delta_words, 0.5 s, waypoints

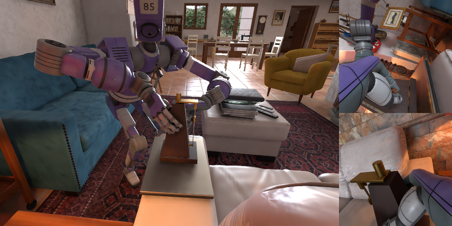R 36 291 564, 76 64 -9, -7 -6 -100, 60, tips 15 7 125, 21 81 126, 4 83 125, -13 84 121. L 62 365 650, -27 71 -65, 90 42 9, 0, tips 14 -35 125, 16 -56 125, 6 -44 74, -10 -40 66. Camera 624, 1 41 91, 100 -1 0

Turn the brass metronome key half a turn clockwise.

R right 0 tipaway 0 close 15t503543491i499476495m500487498r500494499 L left 20 up 12 away 3 tipaway 0t502495499i500499500r500500500
